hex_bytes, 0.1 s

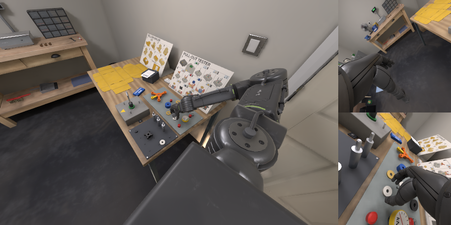R 38 557 465, 0 100 0, -47 0 88, 42, tips 12 12 105, 20 66 105, 5 68 105, -8 33 55, -17 33 50. L -469 251 72, 0 100 0, 74 0 -67, 81, tips 13 10 103, 18 -89 104, 3 -90 105, -11 -90 102, -24 -88 86. Base. Head -48 49. Camera 593, 0 75 66, 100 0 0

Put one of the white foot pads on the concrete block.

7FA8068327F0806800790800800800800800800800800800800800800800800800800800800800800800000800800800800800800800800800800800800800800800800800800800800
